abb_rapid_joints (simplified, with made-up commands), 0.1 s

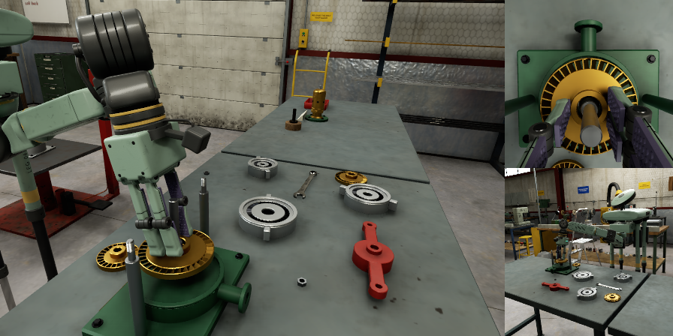R joints -16 110 79 69 -94 -98 127, 832 -217 105, 25 -2 -97, -4 -100 1, 36. Torso joints 582. Base. Camera 1031 -546 359, -25 89 -38, 96 29 4
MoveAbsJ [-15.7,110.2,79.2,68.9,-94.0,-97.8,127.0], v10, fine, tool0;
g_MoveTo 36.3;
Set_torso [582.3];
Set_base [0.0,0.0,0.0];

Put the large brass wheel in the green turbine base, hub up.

MoveAbsJ [-15.9,110.2,79.4,69.8,-93.6,-97.7,126.5], v40, fine, tool0;
g_MoveTo 0.0;
Set_base [0.0,0.1,0.0];
